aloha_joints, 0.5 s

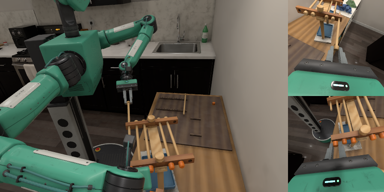R joints 102 101 -105 84 130 -102 72, 356 -627 1049, -6 70 -71, 100 8 0, 17. L joints 104 5 -118 129 8 -31 -84, 322 -197 1032, 6 -85 -53, -100 -7 1, 17. Torso joints 680. Base. Camera 427 -956 1504, -3 86 -51, 100 -2 -8
[1.812, 0.079, -2.057, 2.246, 0.137, -0.546, -1.472, 0.15, 1.788, 1.761, -1.837, 1.470, 2.266, -1.778, 1.262, 0.15, 0.680, 0.000, 0.000, 0.000]

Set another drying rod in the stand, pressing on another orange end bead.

[1.820, -0.154, -2.006, 1.995, 0.242, -0.500, -1.455, 0.00, 1.803, 1.765, -1.882, 1.488, 2.263, -1.745, 1.253, 0.00, 0.679, 0.000, 0.000, 0.000]
